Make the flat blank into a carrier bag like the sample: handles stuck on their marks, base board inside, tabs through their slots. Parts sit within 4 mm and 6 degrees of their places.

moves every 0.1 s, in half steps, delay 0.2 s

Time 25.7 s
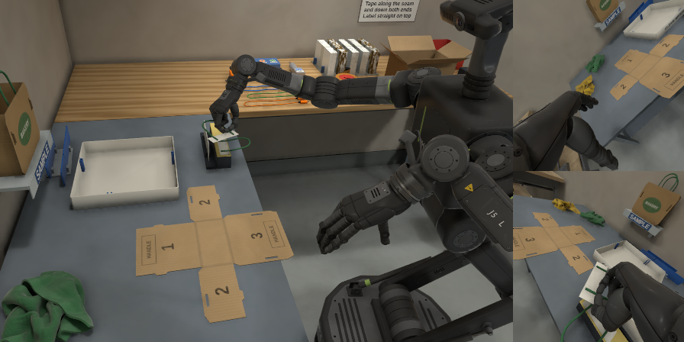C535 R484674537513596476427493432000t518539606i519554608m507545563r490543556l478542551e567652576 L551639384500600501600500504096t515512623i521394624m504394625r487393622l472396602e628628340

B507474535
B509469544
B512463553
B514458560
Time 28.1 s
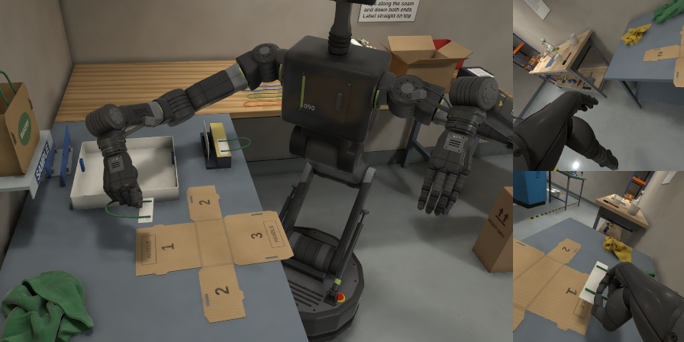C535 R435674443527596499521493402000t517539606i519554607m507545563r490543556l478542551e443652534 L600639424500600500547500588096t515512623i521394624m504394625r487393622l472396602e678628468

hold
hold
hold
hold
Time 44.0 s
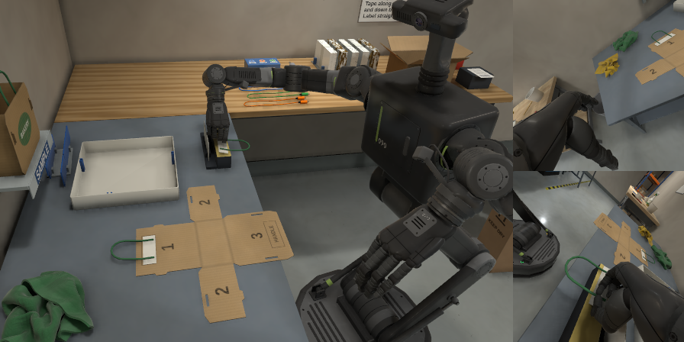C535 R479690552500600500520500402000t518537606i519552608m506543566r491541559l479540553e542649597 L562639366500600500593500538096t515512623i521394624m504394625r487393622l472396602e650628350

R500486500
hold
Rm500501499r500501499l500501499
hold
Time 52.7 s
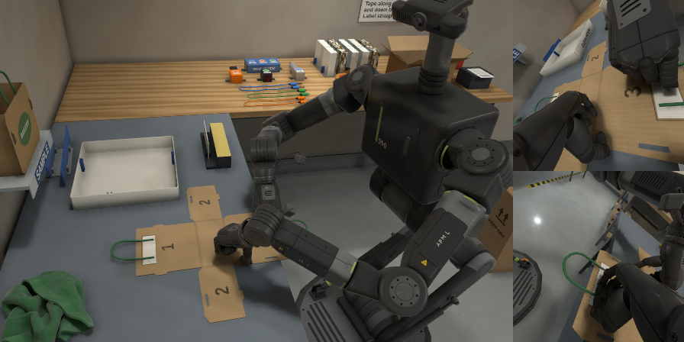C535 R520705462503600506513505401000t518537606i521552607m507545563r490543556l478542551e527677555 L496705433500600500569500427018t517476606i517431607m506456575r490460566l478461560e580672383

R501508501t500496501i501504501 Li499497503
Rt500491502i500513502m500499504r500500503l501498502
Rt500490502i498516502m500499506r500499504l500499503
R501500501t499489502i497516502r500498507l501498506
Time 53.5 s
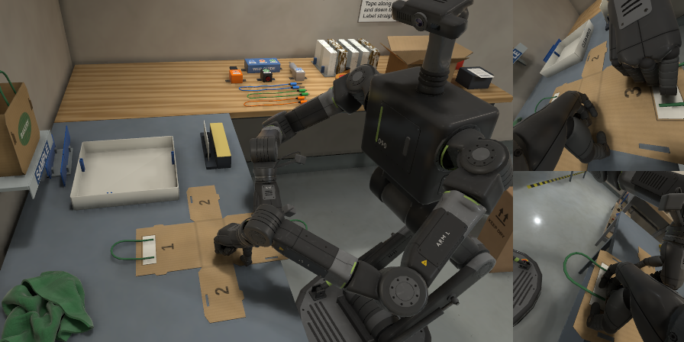C535 R520705462503600506513505401018t517523607i518569607m507544570r490541563l478540556e527677555 L496705433500600501569501427017t517476607i517431608m506456575r490460566l478461560e580672383

R503446500t500507498i501492498m500500497r500500497l501501498 L503482500i499496502
R501448499t500504500i500497500m500500501r500500501l500500501 L503462500t499500500i499496502
R501460501t500499500r500500501 L503446500i500500499
R503476500t500497501r500500502 L503446500i500502499
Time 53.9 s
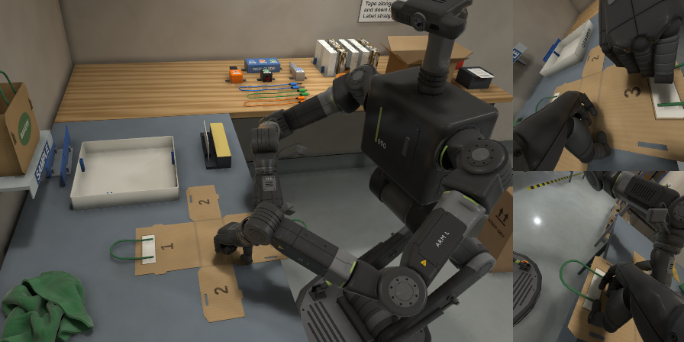C535 R520696462503600506513505401009t517530605i518563606m507544571r490540564l479539557e525675554 L496704433501600500569500427019t518476607i516427609m506456575r490460566l478461560e580672383

Ri500499500 L503460500i501503498
Rt500501500i500497499m500500499r500500499l500500499 L501478499
Rt500500501i500500501m499500500r500500501l500501500
Rt500503499i500498499m500500499r500500499
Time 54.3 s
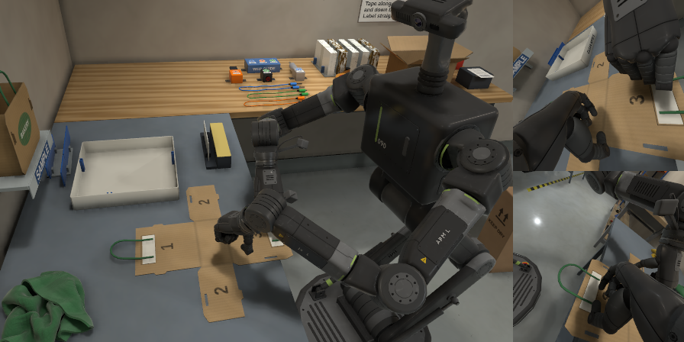C535 R520692462503600506513505401011t517528606i518564607m507544574r490540566l479539560e523673553 L496695433500600500569500427018t517476607i517429608m506456575r490460566l478461560e578668382

Rt500501500i500501501m500500501r500500501l500500501
hold
Rt500499502i499503503
Rt501493509i499510511m499501509
Rt501481516i501525517m498512532
Rt499469516i505535513m497541547
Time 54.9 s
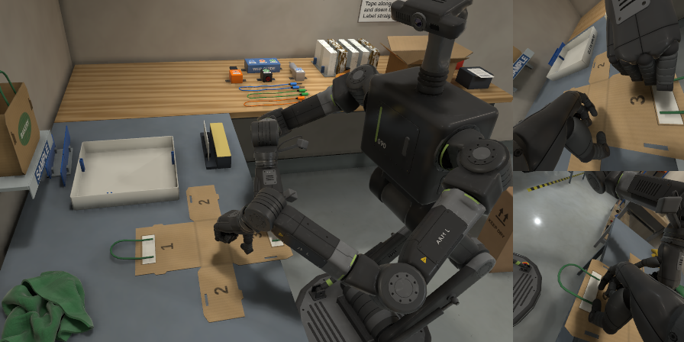C535 R520692462503600506513505401010t517529607i517565609m506544575r490540566l478539560e523673553 L496694433500600500569500427018t517476607i517430607m506456575r490460566l478461560e577668381

Rt499467509i506528506m500554541
Rt498478502i505514500m502545519
Rt498489498
Rt498495499i501504499m501513499
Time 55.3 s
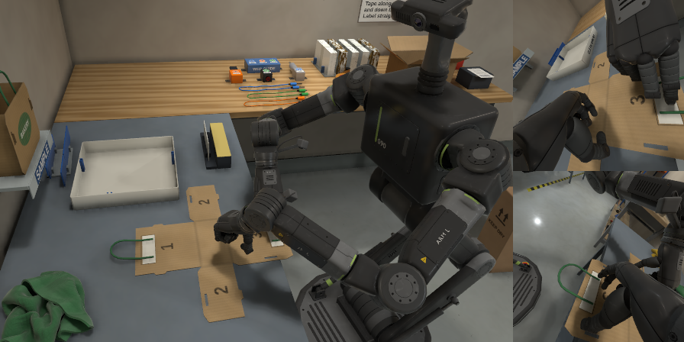C535 R520692462503600506513505401084t517495625i522602625m504587625r490540566l478539560e523673553 L496694433500600500569500427018t517476607i517430607m506456575r490460566l478461560e577668382

Ri501503499
hold
R501496501t500502501i500495501m500497500 L503496500
R498482507t500507501i500490501m500491500 L506480497
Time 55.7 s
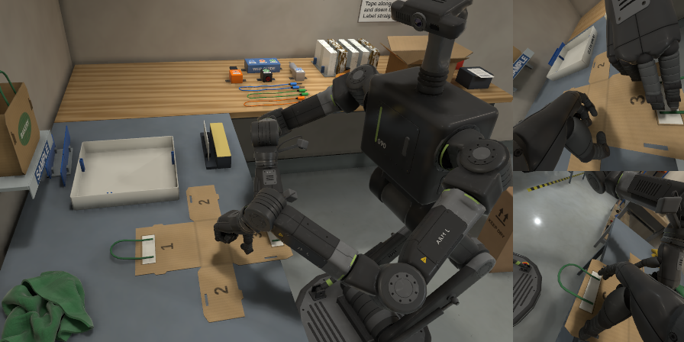C535 R520692462503600506513505401096t515488623i524605624m506605625r490540566l478539560e523673553 L496694433500600500569500427018t517476607i517430607m506456575r490460566l478461560e577668382

R495462513t500513501i500485501m500488500 L510458491
R488436522500502500500t500514501i500488500m500488500 L518430481
R481418533500506500500i500489500m500488500 L528410472500496500500
R471420551499514501500i500488500m500488500 L542406460500488500500
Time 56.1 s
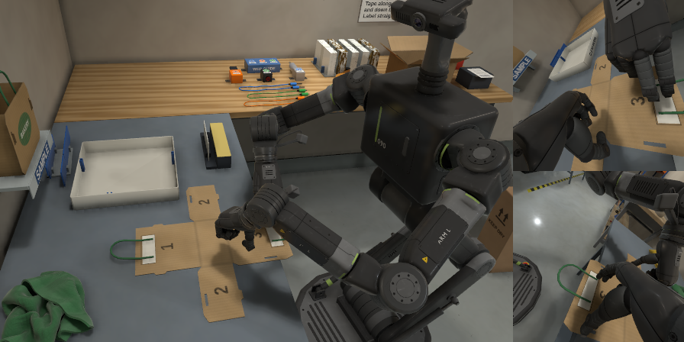C535 R519688463503600506513505401083t515496624i524592626m506596625r490540566l478539560e522671553 L497689431500600500569500427018t517476607i517430607m506456575r490460566l478461560e577667381

R464436568499524501500t500502498i500488500m500488500 L556416446500478500500e538466447
R458462576500534500500t500507499i500488500m500488500 L567440434500470500500
R457482577500538500500t500511500i500488500m500488500 L573458428500462500500
R458496576500540500500t500512500i500489500m500488500 L576476426501460499500
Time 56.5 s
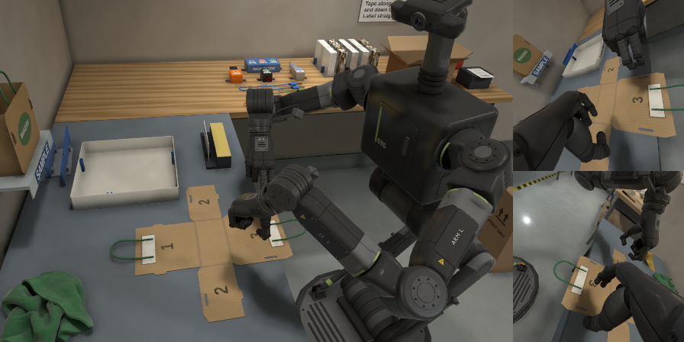C535 R512673474503600504501504400060t515505625i524578625m506581625r490540566l478539560e520664560 L506672422500600500576500435018t517476607i517430607m506456575r490460566l478461560e581660372

R458500573499538501500t500512500i500494500m500495500 L571476427501460499500
R457500574500540503500t500511500i500497500m500495500 L572476424499458499500
R457498574500538503500t500511500 L571476427499458499500
R458498576500540503500t500502499i500497499m500496499r500500499l501500499 L573476426500458500500
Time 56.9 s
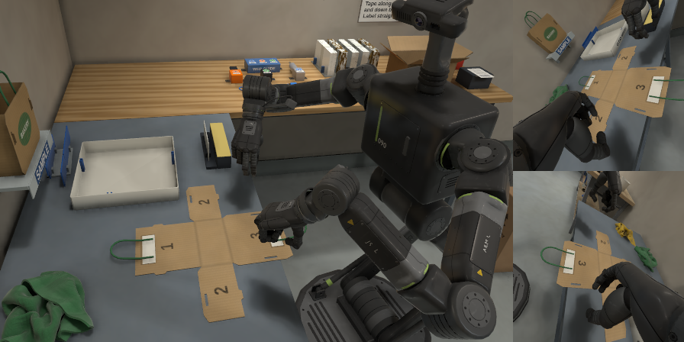C535 R503673490504600502474503404034t515519624i524567626m506569625r490540566l478539560e526659576 L521666407500600501591501459018t517476607i517430607m506456575r490460566l478461560e597658361

R458500576499540501500t500501500i500499500m500499500l501500500 L574476427500460500500
R458498576500540500500t500501500 L574478427499460499500
R457498574501540501500t500506500i500499500m500498500l500500499 L574476427500460497500
R458498573500538503500t500501500i500501500m501500500l499500500 L571476427501460499500
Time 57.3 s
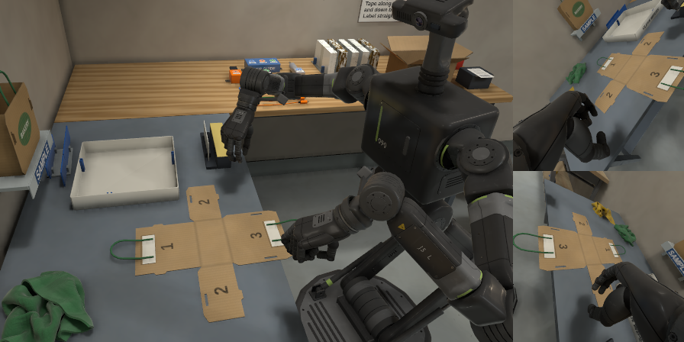C535 R494673505503600501448502415026t515524624i524565625m506566625r490540566l479539560e535654589 L535662392499600500599501487018t517476607i517430607m506456575r490460566l478461560e615653354

R458500573500538503500t500502500l499500500 L571476427500460500500
R458498576500540503500i500501500m500501500r500500501l500500501 L571478427499460499500
R457498574501540501500t500501500l501500500 L570478428499460499500
R457498574501538501500 L558480439500466500500
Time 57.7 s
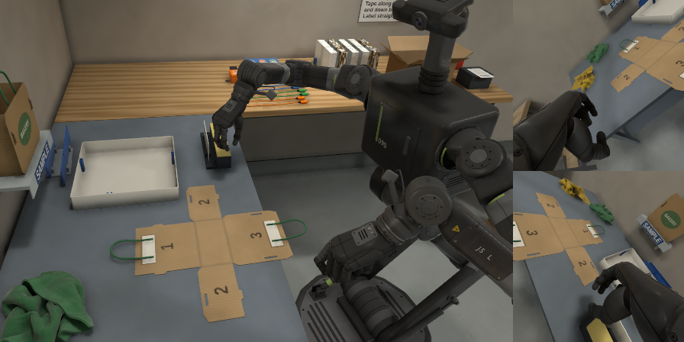C535 R486673520502600500426501432024t515527624i524566625m507566625r490540566l478539559e543645599 L550657377499600501599501516018t517476607i517430607m506456575r490460566l478461560e636643350

R455500576501540501500 L545482454500474500500
R455500576500540503500 L527488473500484500500
R455500576500540503500
R452502578501536501500
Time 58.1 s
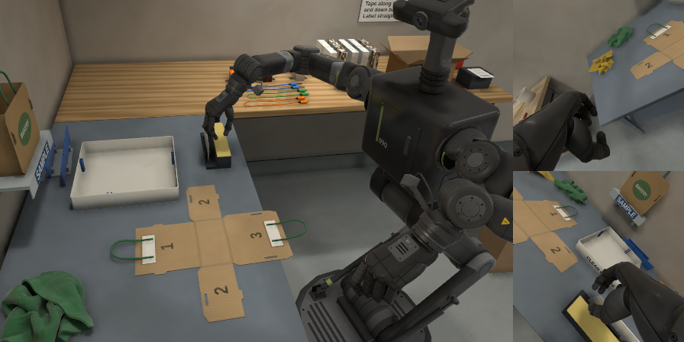C535 R477672535501600500410501455023t515528624i524566625m506566625r490540566l479539560e548635605 L561654366499600500593500537018t517476607i517430607m506456575r490460566l478461560e658619353

R451506580501532501500
R457508569501520501500
R469506549501510501500
R485504528
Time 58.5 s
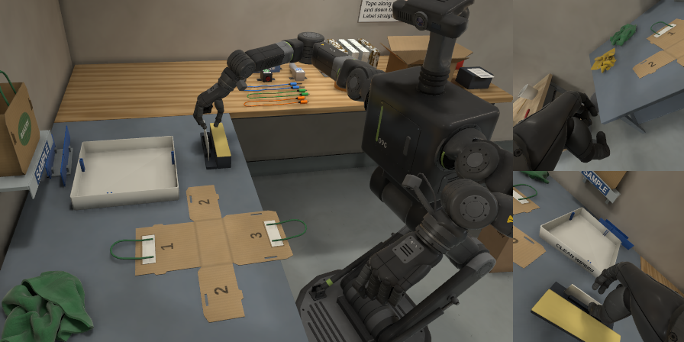C535 R467673551500600499402500478023t515528624i524566625m506566625r490540566l479539560e552624607 L561653366499600500593500538018t517476607i517430607m506456575r490460566l478461560e660614354

R495502510
hold
hold
R499498499
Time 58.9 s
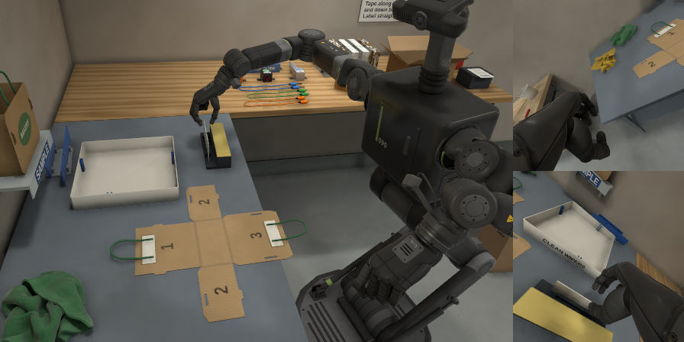C535 R464674556500600500402500480023t515528624i524566625m506566625r490540566l479539560e552622607 L561653366499600500593500538018t517476607i517430607m506456575r490460566l478461560e660615354

hold
L497502500
L497504500
hold
hold
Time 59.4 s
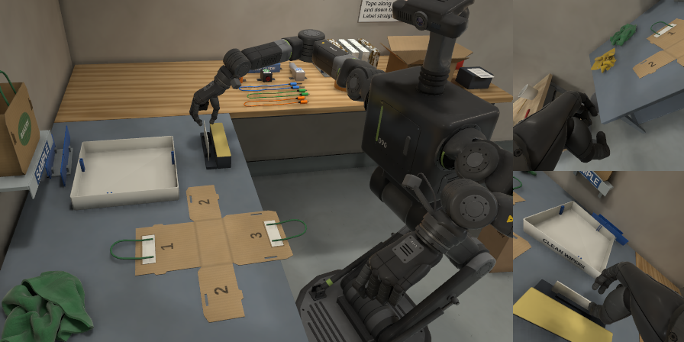C535 R464674556499600500402499480023t515528624i524566625m506566625r490540566l479539560e552622607 L561653366499600500593500538018t517476607i517430607m506456575r490460566l478461560e660615354

hold
R500510497t500505500i500495500m500495500
R500522497t500504499i500498499m500498499r500500499
R502536496t500501500i500499500m500498500r499500500
R500542497t500501500i500499500m500499500
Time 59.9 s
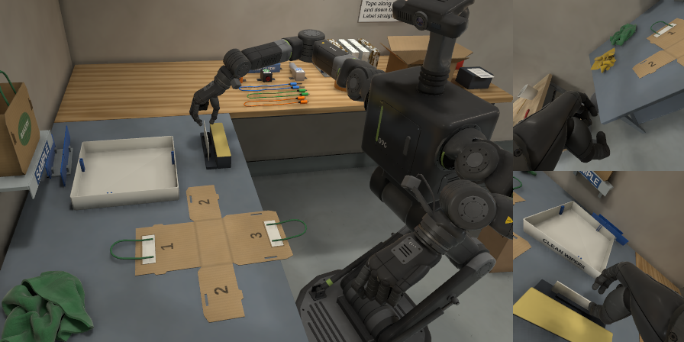C535 R464675556499600500402499480021t515529624i524565625m506565625r490540566l479539560e552623607 L561654366499600500593500538018t517476607i517430607m506456575r490460566l478461560e660615354

R500540497t500505499i500497500m500497500r500500499l500500499
R499528499t500499500i500500501m500501500r501500500l500501500
Rt500503499i500499499m500498499r500500499l500500499
R500504500t500499501i500499500m500500501r500500501l500500501
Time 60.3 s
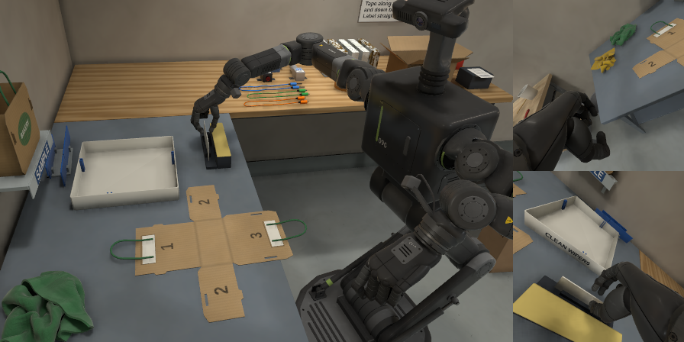C535 R464682555500600500402500480015t515532624i524562625m506562625r490540566l479539559e552625607 L561654366499600500593500538018t517476607i517430607m506456575r490460566l478461560e660615354

Rt500502500m500498500r499500500
Rt500505499i499497500m500497499r500501498l500500499
Rt500499500i500500501m501500500r500501500l501500500
Ri500501500m500501500r500500501
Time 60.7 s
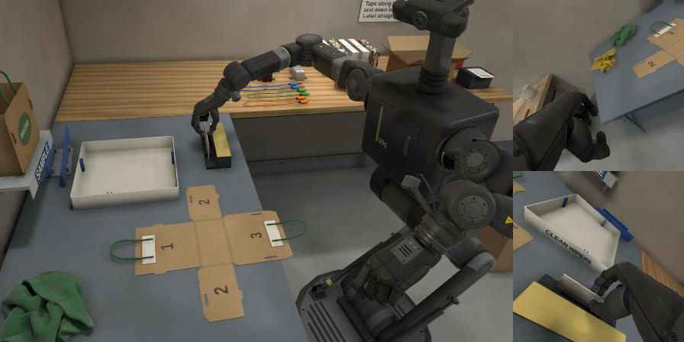C535 R464684555500600500402500480013t515533624i524561625m506561625r490540566l479539560e551626607 L561654366499600500593500538018t517476607i517430607m506456575r490460566l478461560e660615354

R499498499l500500501
R496498498
hold
hold
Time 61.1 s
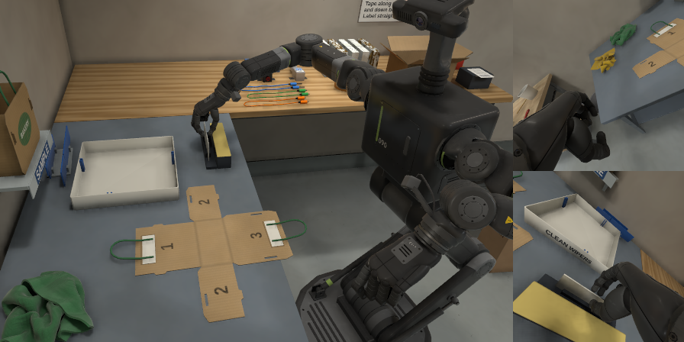C535 R464684555500600500402500480013t515533624i523561625m506561625r490540566l479539560e551626607 L561654366499600500593500538018t517476607i517430607m506456575r490460566l478461560e660615354

hold
Rt500502500i500498500m500498500
Rt500504500i500496500m500496500
Ri500496500
Rt500504500i500496500m500496500
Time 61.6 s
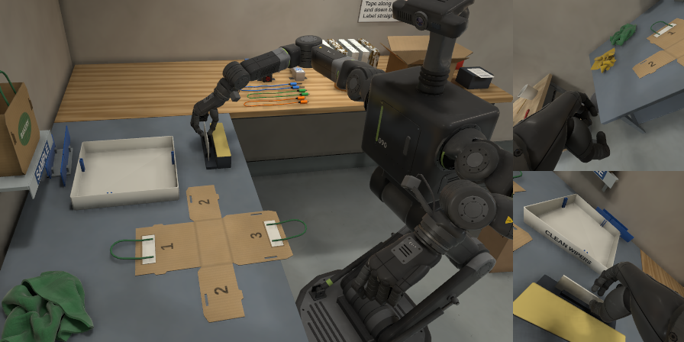C535 R464684555499600500402499480012t515533624i524560625m506560625r490540566l478539560e551627607 L561654366499600500593500538018t517476607i517430607m506456575r490460566l478461560e660615354

Rt500503500i500496500m500496500
Rt500503500i500496500m500496500
Rt500503500i500495500m500496500
Rt500504500i500496500m500496500
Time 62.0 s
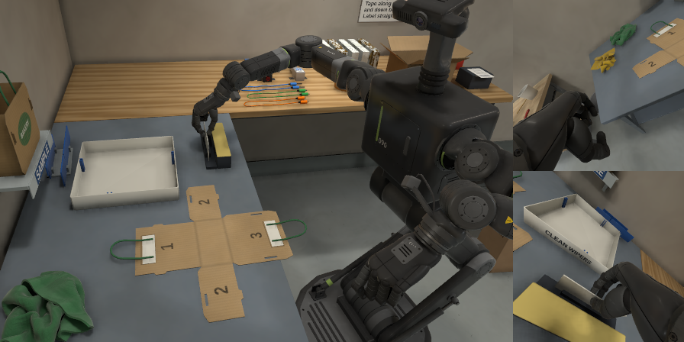C535 R464684555500600500402500480003t515538624i524555625m506555625r490540566l478539560e551627607 L561654366499600500593500538018t517476607i517430607m506456575r490460566l478461560e660615354

Rt500502499i500499499m500500499
Rt500506498i499498499m500499499r500500498l501500498
Rt501510496i499497498m500497498r500500497
Rt501510496i499496498m500495498l501501497
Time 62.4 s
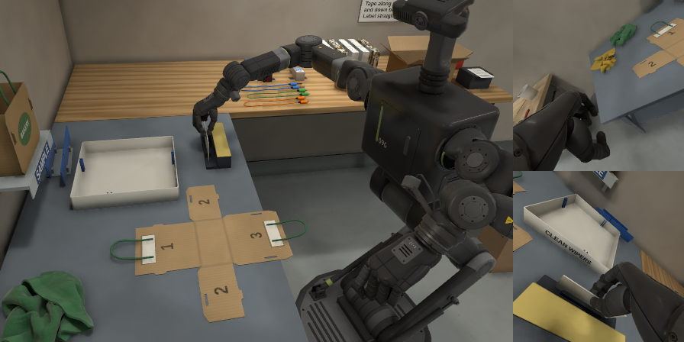C535 R464684555500600500402500480000t515538624i524553625m506553625r490540566l478539560e551627607 L561654366499600500593500538018t517476607i517430607m506456575r490460566l478461560e660615354

Rt501510497i499494498r500500497
Rm499495498r500500497l501500497
Rl500500498
Rr500500497l500500498
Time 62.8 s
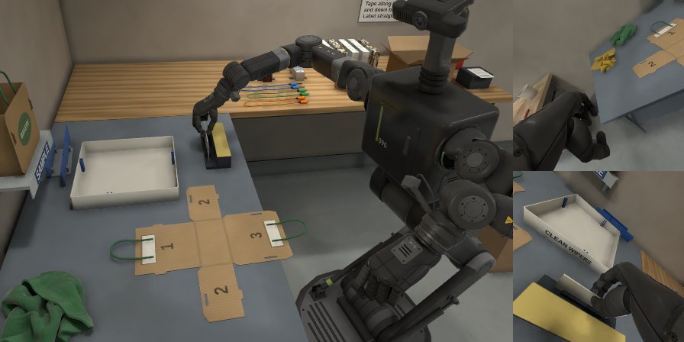C535 R464684555500600500402500480000t515540624i524553625m507553625r490540563l479540557e551627607 L561654366499600500593500538018t517476607i517430607m506456575r490460566l478461560e660615354

Rl500500498
hold
R500490500r500501497l500501498
R500472500
R500446497
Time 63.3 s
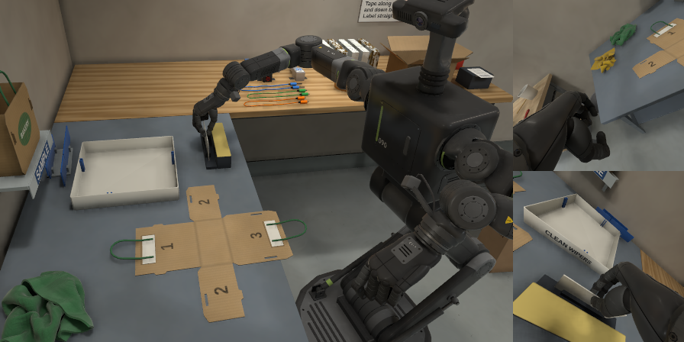C535 R464684555500600500402500480000t515540624i524552625m506553625r490540559l479540554e551627607 L561654366499600500593500538018t517476607i517430607m506456575r490460566l478461560e660615354

R500422492r500501499l500501498
R506418471498500504500
R510434437498500510500
R516462410498500515500r500501499
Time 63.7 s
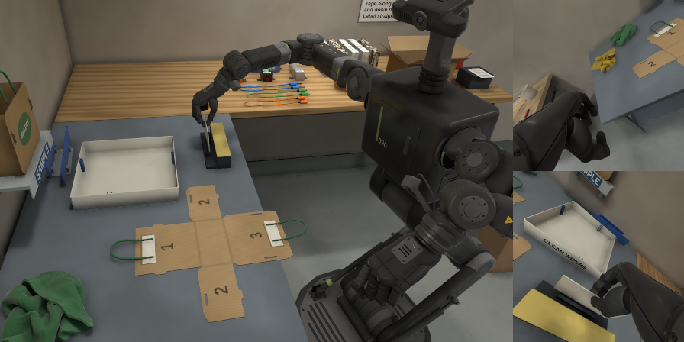C535 R464673554499600500402499481000t515540624i524552625m506553625r490541557l478541551e551625607 L561654366499600500593500538018t517476607i517430607m506456575r490460566l478461560e660615354

R516484393496498520500
R518496389496498522500
R520500388495500521500
R521500386495500521500
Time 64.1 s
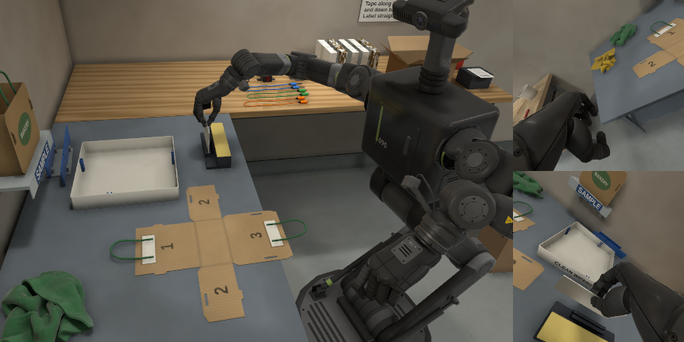C535 R467666536488599498403487480000t515540624i524552625m506553625r490542556l478542551e546639603 L561654366499600500593500538018t517476607i517430607m506456575r490460566l478461560e660615354

R520502388495498521500
R520502388496498522500
R520500388496500522500
R520500388495500521500
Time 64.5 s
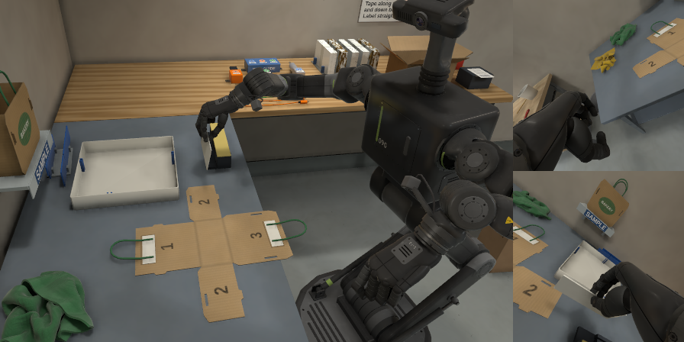C535 R470666513473596494406472480000t515540624i524552625m506553625r490542556l478542551e537655590 L561654366499600500593500538018t517476607i517430607m506456575r490460566l478461560e660615354

R520502388495498521500e463550406
R519502390495498521500e469544404 L500498500
R518502392496500522500e475540404
R519502390496500522500e482536400
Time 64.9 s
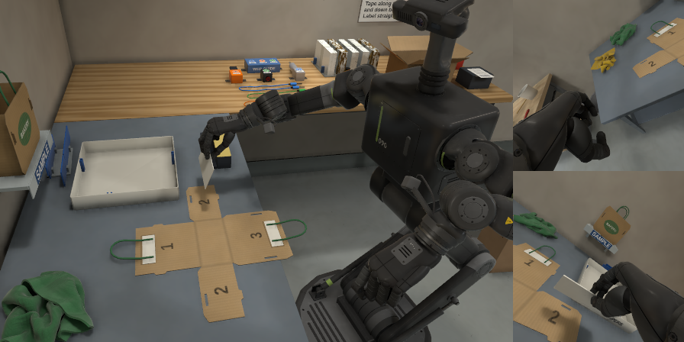C535 R474666490459591491411458481000t515540624i524552625m506553625r490542556l478542551e528667572 L561654365500600500593500538018t517476607i517430607m506456575r490460566l478461560e660615354

R519502390495500521500e488532400
R519508390495498521500e496530404
R518518395495498521500e503526408
R517534403496498517500e511526423
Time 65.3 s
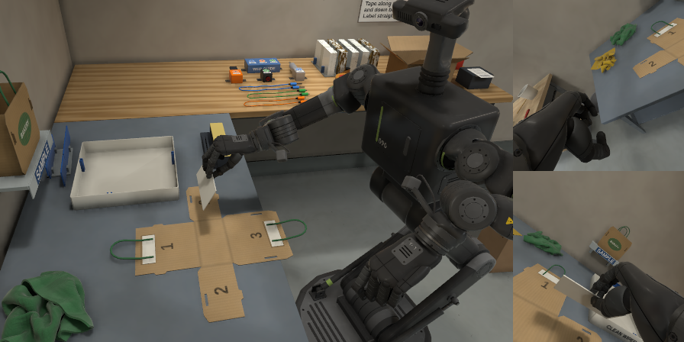C535 R477666468446583488419445482000t515540624i524552625m506553625r490542556l478542551e524675551 L561654365499600500593500538018t517476607i517430607m506456575r490460566l478461560e660615354

R514552420497500511500e517528439
R511560441e520526457
R507552464
R502532482
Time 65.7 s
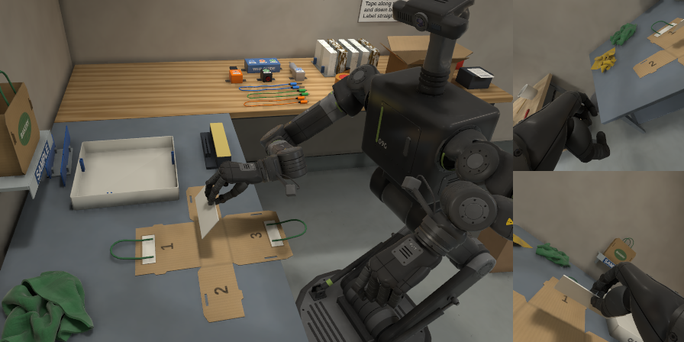C535 R480674449438577487425436483000t515540624i524552625m506553625r490542556l478542551e526680535 L561654365499600500593500538018t517476607i517430607m506456575r490460566l478461560e660615354

hold
R500502500
hold
hold
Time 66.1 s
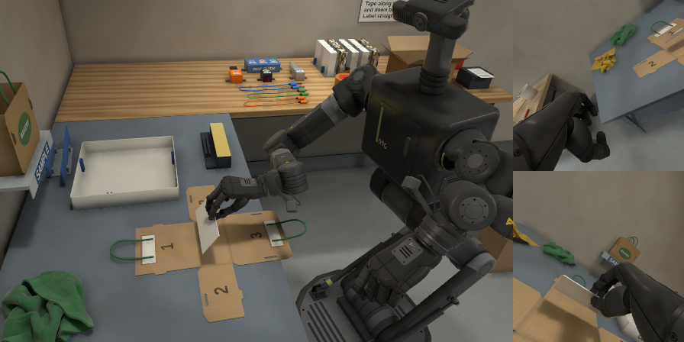C535 R481680445437577486425436484000t515540624i524552625m506553625r490542556l478542551e528683532 L561654365499600500593500538018t517476607i517430607m506456575r490460566l478461560e660615354

hold
hold
R500498506
hold
R501498504
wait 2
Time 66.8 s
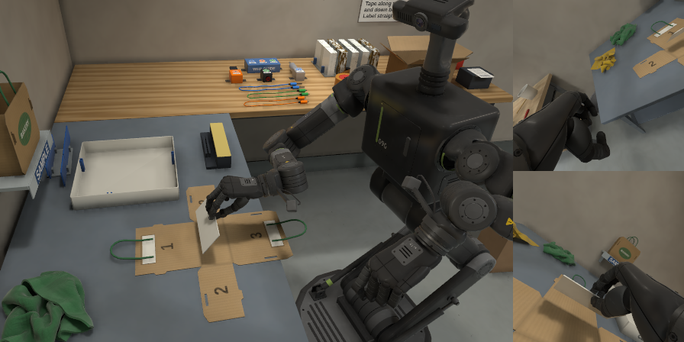C535 R481680445437577486425436483000t515540624i524552625m506553625r490542556l478542551e529683532 L561654365499600500593500538018t517476607i517430607m506456575r490460566l478461560e660615354

hold
R503508503498500507500
R507518505495500515500
R513530505493500525500
R515536505492500529500
R518540505491500532500
